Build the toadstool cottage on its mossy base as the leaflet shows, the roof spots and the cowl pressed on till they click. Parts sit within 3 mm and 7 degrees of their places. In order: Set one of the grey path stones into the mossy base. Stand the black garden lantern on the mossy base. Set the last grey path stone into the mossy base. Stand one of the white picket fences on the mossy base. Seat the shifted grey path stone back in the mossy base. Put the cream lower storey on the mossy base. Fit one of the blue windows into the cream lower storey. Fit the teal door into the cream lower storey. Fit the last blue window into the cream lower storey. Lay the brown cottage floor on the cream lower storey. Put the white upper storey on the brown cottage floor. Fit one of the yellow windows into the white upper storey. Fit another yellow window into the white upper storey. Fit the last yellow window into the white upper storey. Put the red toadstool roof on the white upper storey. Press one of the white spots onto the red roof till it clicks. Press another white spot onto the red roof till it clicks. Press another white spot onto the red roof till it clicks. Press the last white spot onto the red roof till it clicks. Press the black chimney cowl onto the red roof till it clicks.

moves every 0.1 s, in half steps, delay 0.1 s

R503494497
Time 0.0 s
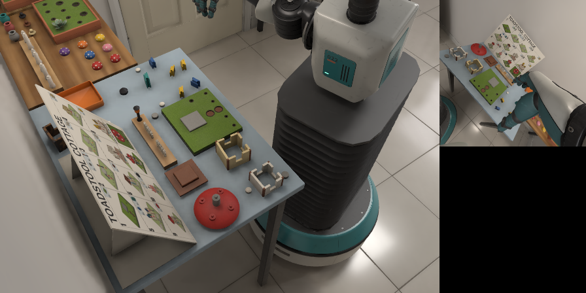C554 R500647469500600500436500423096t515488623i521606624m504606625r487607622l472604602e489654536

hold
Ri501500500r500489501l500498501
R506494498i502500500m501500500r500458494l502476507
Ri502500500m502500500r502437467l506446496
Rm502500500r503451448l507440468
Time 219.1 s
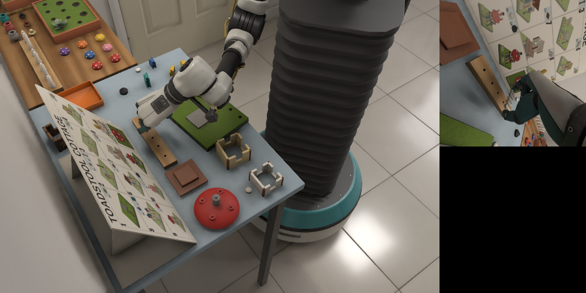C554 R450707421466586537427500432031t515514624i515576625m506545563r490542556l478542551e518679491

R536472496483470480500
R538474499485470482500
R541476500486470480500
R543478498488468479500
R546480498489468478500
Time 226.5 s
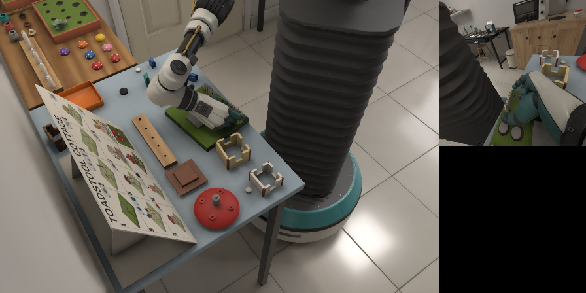C554 R506714437556566549566499425043t515507624i515586625m506543574r490540564l478539557e495671501

R486482486r500501501
R483478483l500500501
R480474483498502504500
R481474487495506509500
R478470487490512516500
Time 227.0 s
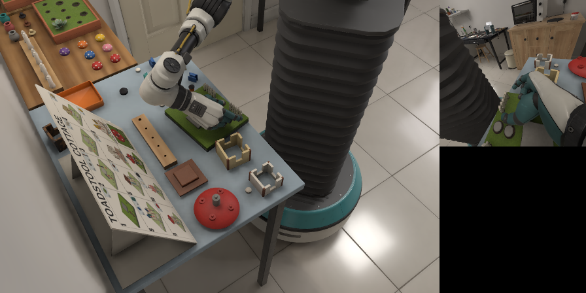C554 R503710434556567549566500425043t515507624i515586625m506543574r490540566l479539559e492669498

R474468485485518520500
R472466479485524523500
R474468478485526523500
R475472474485528523500
R476476471486528524500
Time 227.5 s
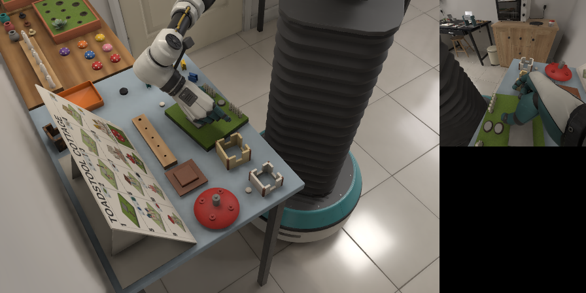C554 R495703429550581531552501415043t515507624i515586625m506543574r490540566l479539559e485663507

R476482468488530523500
R479484468491530520500
R480488467493532519500
R481490464494534521500
R481492464495534519500
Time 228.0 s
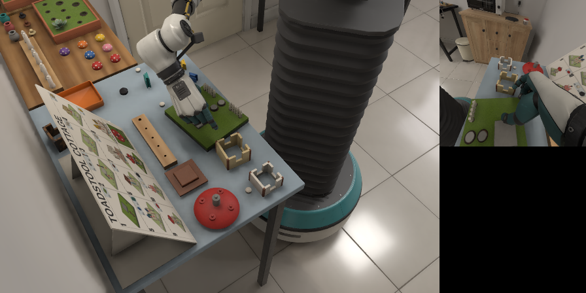C554 R489700421540590514531501405043t515507624i515586625m506543574r490540566l479539560e481659514

R482494466497534518500
R482494468497534518500
R482496468498534520500
R483496470500534518500
R481496471501536517500
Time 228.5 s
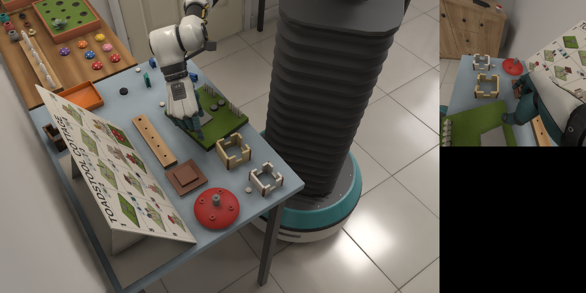C554 R483699412527596500500500400043t515507624i515586625m506543574r490540566l479539560e488665513

R481496474501536517500
R478494477504536517500
R478494480504534517500
R476492484506534516500
R476492486506534516500
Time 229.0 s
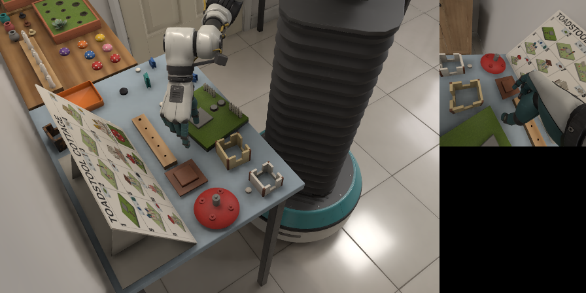C554 R477698406513599496470500404043t515507624i515586625m506543574r490540566l479539560e501674504

R474488491507536518500
R475486495507532515500
R480486498507526512500
R487490500505516509500
R494494499502508506500
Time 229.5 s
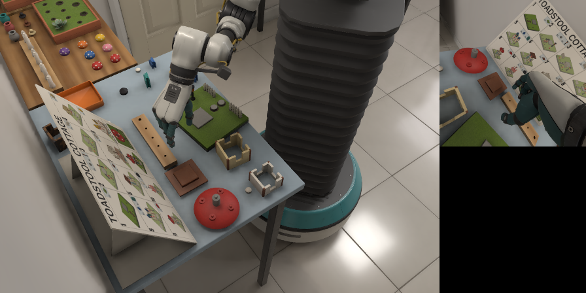C554 R471696404501600500447500415043t515507624i515586625m506543574r490540566l479539560e511678494

hold
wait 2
Ri500501500m500500501
Rt500496501i502506501m500501512
Rt500489501i505512501m499513534
Rt500484499i506513500m499544546
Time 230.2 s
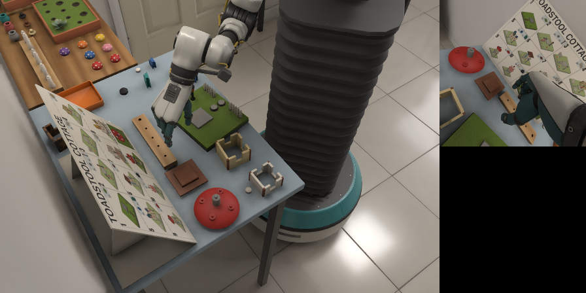C554 R470696404500600500445500416043t515507624i515587625m506543575r490540566l479539560e512678493

Rt500486498i506512498m501557535
Rm501540514
Rm501524501
hold
hold
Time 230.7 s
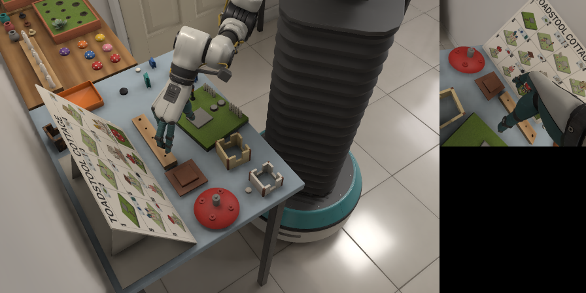C554 R470696404500600500445500416096t515488623i523605624m506600625r490540566l479539560e512678493

hold
hold
hold
hold
R502496483500512500500t500508502i500496501m500494500
R502494462499524498500t500509502i500495501
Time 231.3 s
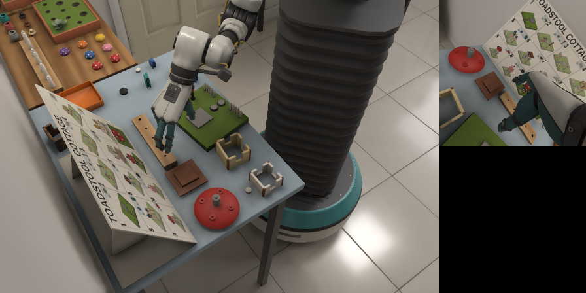C554 R470696404500600500445500416096t515488623i524605624m506606625r490540566l479539560e512678493

R505492441499534498500i500494500m500494500
R507490434500538500500i500495500m500495500
R509490433501538502500t500504501i500499501m500497501
R507490440501536502500t500499500i500499500m500499500
R506492451501530502500t500504500i500496500m500497500l500500499
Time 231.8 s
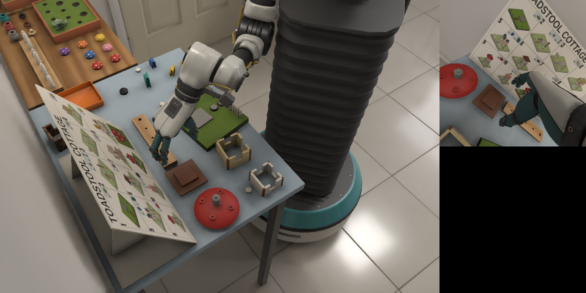C554 R471695390501600500424501436085t515498625i523599626m506597625r490540566l479539560e523677474

R505492462500524500500t500510501i500493500m500495500r500500497l500500497
R505494478500514500500t501514501i500493501m500493500l501500497
Rt500496499i500502500m500502500r500500501l501500501
Rr500500502l500500502
Rr500500502l500500502
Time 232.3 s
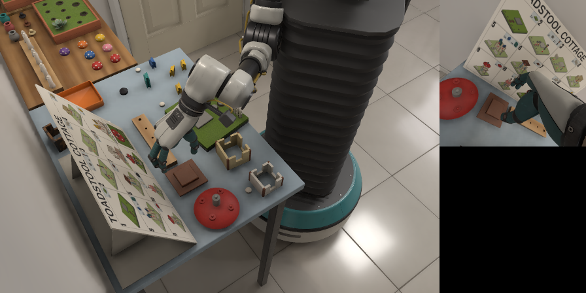C554 R471694383501600501415501447075t515504625i523593626m506594625r490540565l479539558e527673463

Rl500500501
hold
hold
R503496503
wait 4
B496498503
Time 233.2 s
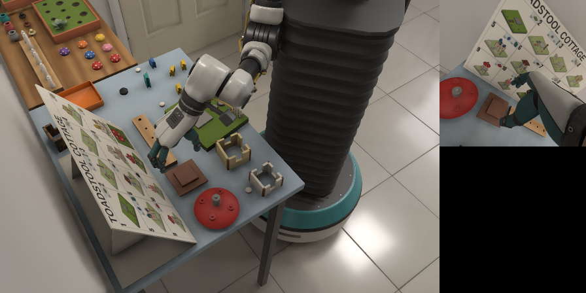C554 R471694384501600500415501447083t515498624i523596626m506597625r490540566l479539559e527673463

B488495508
B478492514
B470488520
B462485525
B456482529
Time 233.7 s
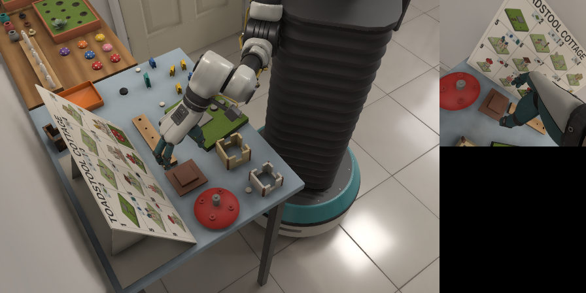C554 R474694387501600501417501445083t515498624i523596626m506597625r490540566l479539559e527674470

B450479532
B448477535
B444476538
B443476538
B444477537
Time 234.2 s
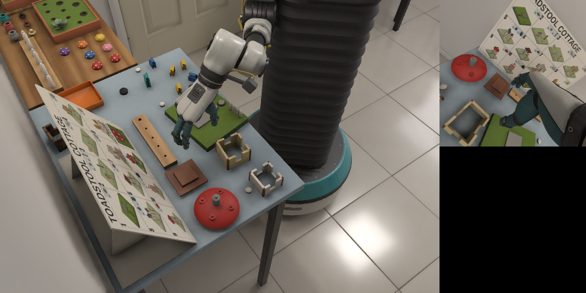C554 R484694404501600501425501434083t515498624i523596626m506597625r490540566l479539559e526673491

B446477536
B450479534
B454481531
B459483527
B468487521
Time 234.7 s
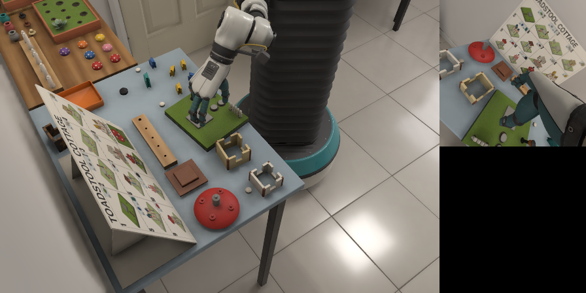C554 R492694422500600500434501425083t515498624i523596626m506597625r490540566l479539559e523673514

B475490516
B484494511
hold
hold
hold
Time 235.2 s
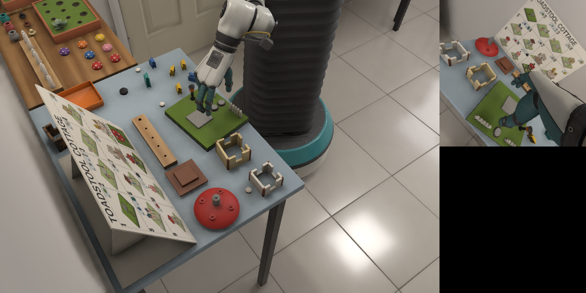C554 R495694430500600500438501422083t515498624i523596626m506597625r490540566l479539559e521673523

hold
hold
hold
hold
hold
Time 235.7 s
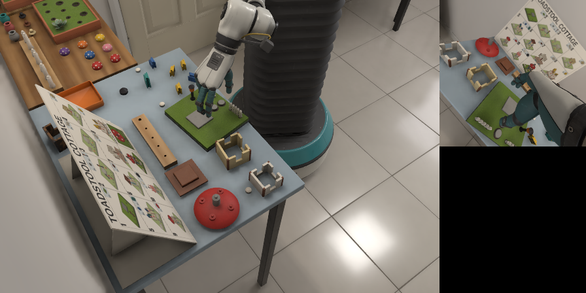C554 R495694429500600501437501422083t515498624i523596626m506597625r490540566l479539559e521673523

hold
R507502486498508501500
R513508471498518501500
R518514456498526501500
R521518446500532500500
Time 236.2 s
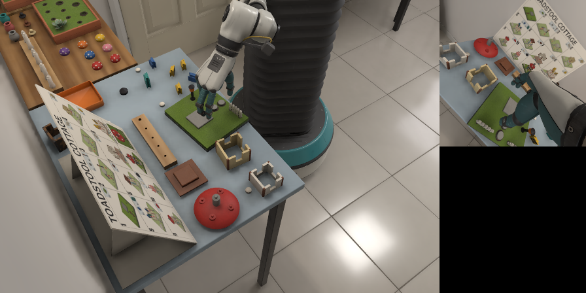C554 R495695428500600500435500424083t515498624i523596626m506597625r490540566l479539559e523672520

R522520442500534500500
R522520442500534500500
R521518446498530501500
R517518455498528501500
R514522467498520501500
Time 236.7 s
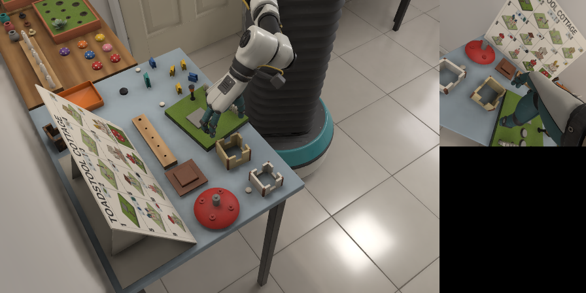C554 R500700413500600500416500445083t515498624i523596626m506597625r490540566l479539559e528662506

R512526480500514500500
R506518492
hold
R501496502
hold
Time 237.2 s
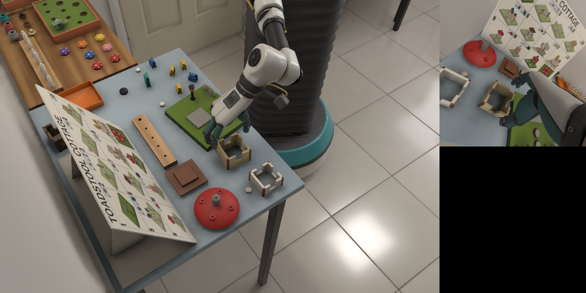C554 R502705408500600500411500455083t515498624i523596626m506597625r490540566l479539559e529655500

hold
R501512502500502500500
R501528502
R501534502
R501526502
R501514502
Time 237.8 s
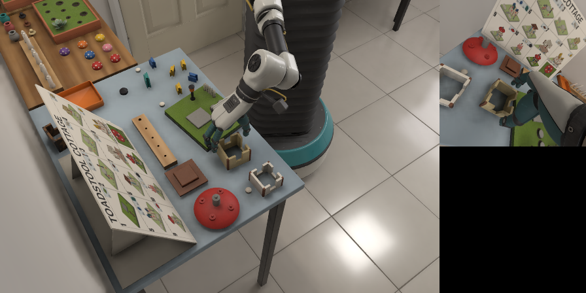C554 R502710408500600500410500455083t515498624i523596626m506597625r490540566l479539559e529655499

hold
hold
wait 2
R503496503498500501500t500505500i500497500m500495500
hold
Rt500505500i500497500m500495500
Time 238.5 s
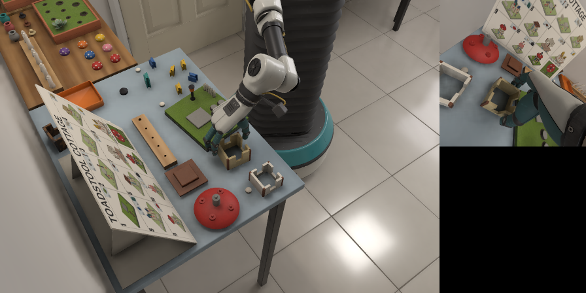C554 R502712407500600500410500455078t515501624i523594626m506594625r490540566l479539559e529654499

R501496502t500505500i500497500m500495500
Rt500505500i500497500m500495500
Rt500505500i500497500m500495500
Rt501500500i500497500m501500500
Rt500499500i500497500
Ri500497500
Rt500501500i500501500
Rt500513500i500497500m499495500r500500499l500500499
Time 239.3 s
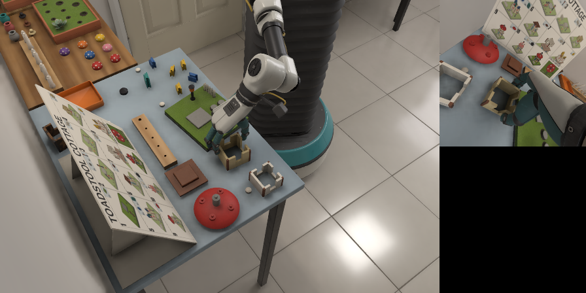C554 R502712407500600500410500455069t515505624i523588626m507589625r490540566l479539559e529655499

Rt501524499i500491500m499489499r500500497l500500497
Rt502530496i499485499m499485497l501500497
Rr500500497
Rt501529495i499484499m500484497r500500497l501501498
R501494502l501501498
R501488502r500500497l500500498
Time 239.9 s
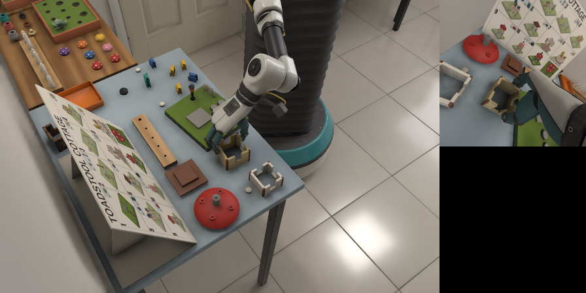C554 R502712407500600500410500455064t515508624i523587625m506587625r490540562l479539556e529655499

R501468504l500500498
R498438507r500501497l500500498
R485428523500494500500
R464442551500488500500t502529496l500501498
R443470579502482499500r499501498
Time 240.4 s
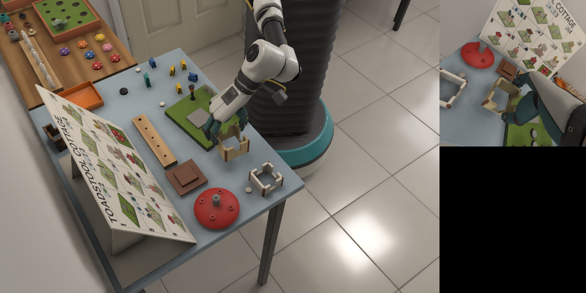C554 R500702410500600500411500453064t515508624i523587625m506587625r490541558l479540552e529657501

R433488592500478500500
R431496592500476500500
R435500588500478500500r500502499l500501500
R443500579500482500500
R456504563500484500500
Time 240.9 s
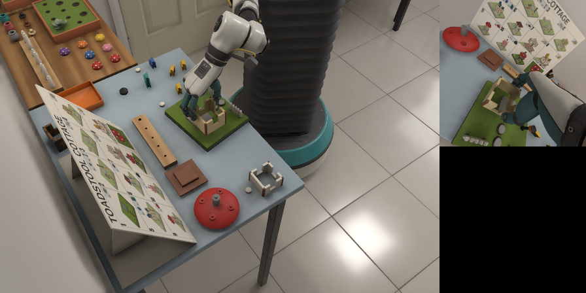C554 R484701431500600500421500439064t515508624i523587625m506587625r490543556l478541551e517672521

R469508544500490500500
R485514523500494500500
R496516508
hold
hold
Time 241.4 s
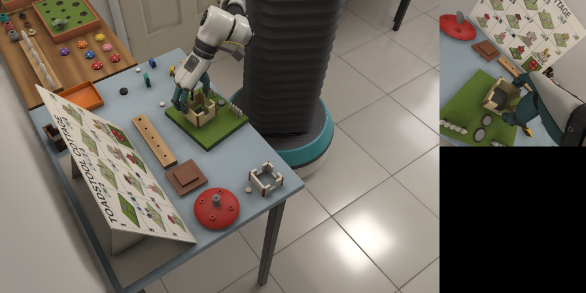C554 R479704438500600500425500433064t515508624i523587625m506587625r490543556l478542551e509677532

R501496502
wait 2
R503498500
R502498499
R503502497
R502504499
R501508502
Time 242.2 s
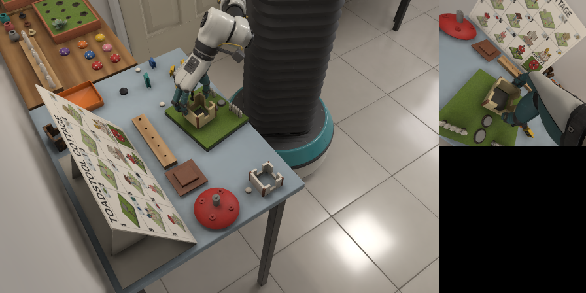C554 R479705438500600500425500434064t515508624i523587625m506587625r490543556l478542551e509677532

R501508502
R501510502
R501508502
R503504503
hold
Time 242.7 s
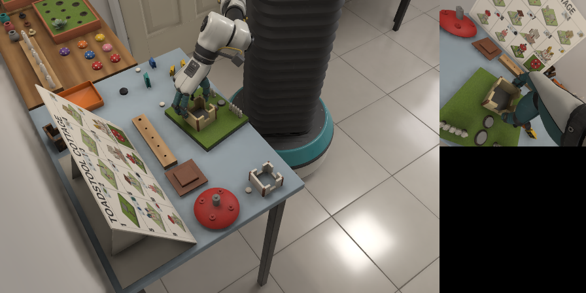C554 R479708438500600500425500434064t515508624i523587625m506587625r490543556l478542551e509677532

R503502500501502502500
hold
R501496502500500500500
hold
hold
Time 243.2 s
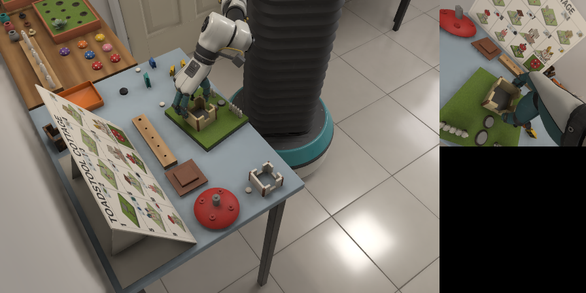C554 R479708438500600500425500434064t515508624i523587625m506587625r490543556l478542551e509677532

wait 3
R503498500t502527496i499487499m500487498
Rt501512500i499494500m500494500
Rt500499500i500501500m500501500
Rt500497500i500502500m500502500
Rt500496500i500504500m500504500
Rt500490500i500509500m500509500r500499502l500499501
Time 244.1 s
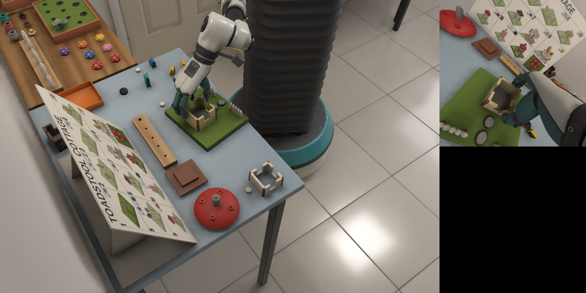C554 R479708437500600500425500434067t515506624i523588625m507588625r490543556l478542551e509677532

Rt500493500i500507500m500507500r500498506l500499503
Rt500497500i500502500m500502500r500499504l500499503
Rr500497504l501498505
R501488502r500498504l501499503
R501476502l500500503
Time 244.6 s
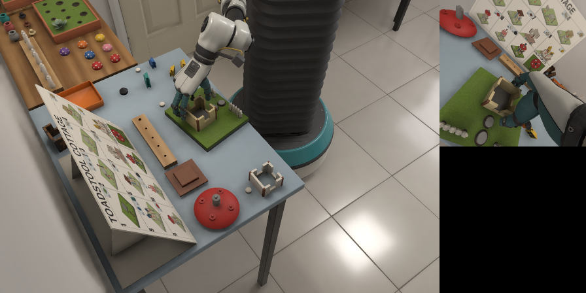C554 R479708437500600500425500434082t515498624i523595625m507595625r490541561l478540555e509677532

R501462502r500500502l500500502
R501456502r500500502
R501464502l501500501
R501480502r500501501l501500501
hold
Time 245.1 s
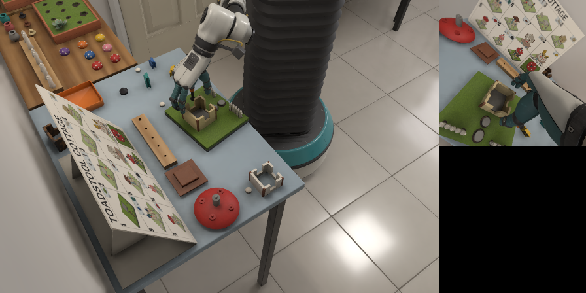C554 R479701437500600500425500434082t515498624i523595625m507595625r490540565l478539558e509676530

hold
hold
R500488534501492502500t500508500i500492500m500491500
R497480568501482502500t500512500i500488500m500488500
R494474602500472500500t500511500i500489500m500488500
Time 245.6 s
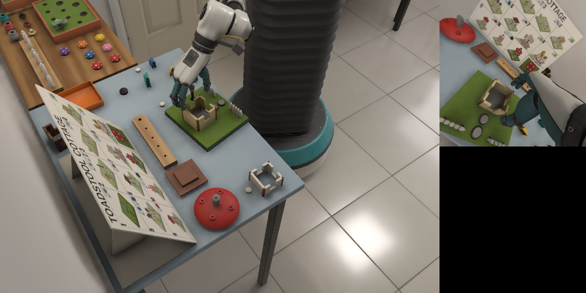C554 R478700441500600500427500432072t515502625i523590626m507590625r490540566l479539559e508676532

R492476616500468500500t500510500i500489500m500488500
R493488620500466500500t500510500i500488500m500488500
R494506617500466500500t500510500i500488500m500488500
R496536602502470499500t500510500i500489500m500493500
R498560579502476499500t500510500i500494500m500495500
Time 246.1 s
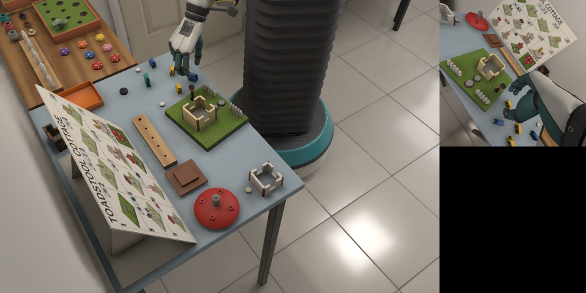C554 R476698468499600500448499415037t515519625i523571626m507570625r490540566l479539559e488676562

R501566554502484499500t500501499
R501556533500490500500t501510497i500493498m499492498r500500499l500500499
R502534514t500504499i500497499m500498499r500500501l500500501
R501514504500498500500t501514497i499494498m500495498r500500498l500500499
Rt500498501i500503501m500502501r500500501l500500501
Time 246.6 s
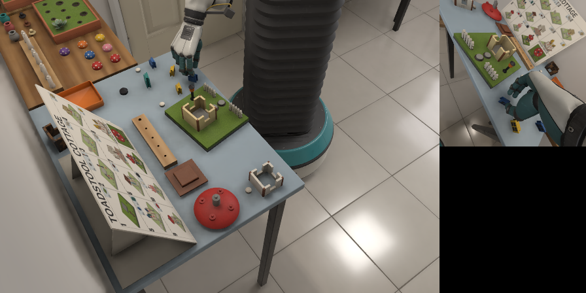C554 R476710478499600500457500410018t515529623i523563624m506563624r490540565l479539559e480670581

Rt500502500i500499500m500498500r500500499l500500499
Rt499494502i501504501m500503501r500500501l500500501
Rm500502501
hold
R503498495
hold
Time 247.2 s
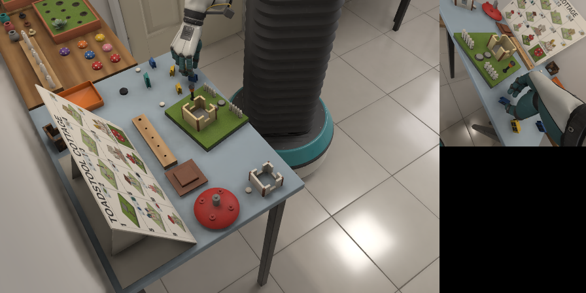C554 R476711478499600500458500409022t515529624i524565625m506565625r490540566l479539560e480670581

R502498496
hold
hold
hold
R500504500502498499500
R498512501502494499500
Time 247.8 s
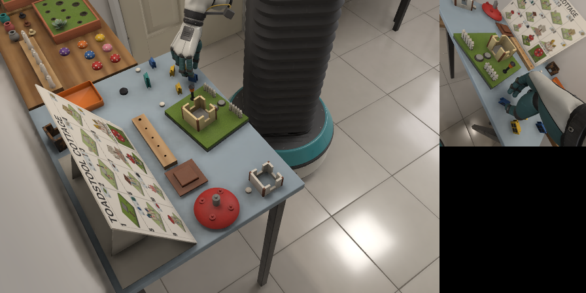C554 R476711478500600500458500409022t515528624i524566625m506565625r490540566l479539560e480670580

R498524501
R502532499
R503530497
R503522497
R503512500
